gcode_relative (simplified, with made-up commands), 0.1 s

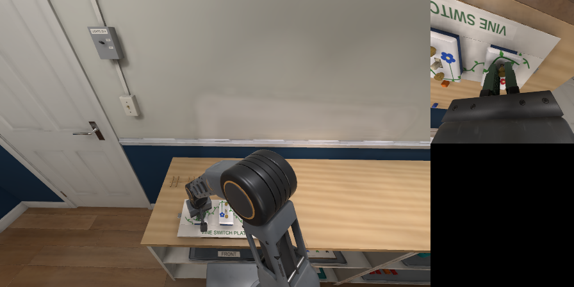R 355 237 81, 0 0 -100, -44 90 0, 14. Base. Camera 27 167 730, 80 0 -60, 1 -100 0

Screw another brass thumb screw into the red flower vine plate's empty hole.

G91 G1 X-0.1 Y0.0 Z-4.5 A0.0 B0.0 C0.0 S0.0
